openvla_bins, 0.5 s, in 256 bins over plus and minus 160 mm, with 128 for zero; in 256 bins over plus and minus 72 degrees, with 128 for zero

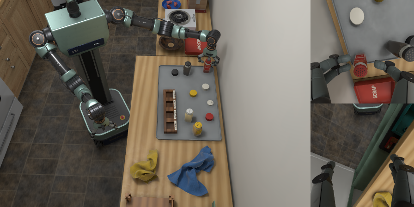R -296 168 1517, 1 55 83, 90 -38 24, 126, tips 0 -75 146, 12 74 147, -12 74 147. L 353 -269 1761, 1 56 83, -96 -22 16, 48, tips 0 33 130, 12 -32 130, -12 -32 131. Base. Camera 2309, -1 -55 -83

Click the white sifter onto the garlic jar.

128 128 128 128 128 128 255 128 128 128 128 128 128 128 128 128 127 130 127 127 129 129 98 128 128 128 128 128 128 128 128 128 128 128 128
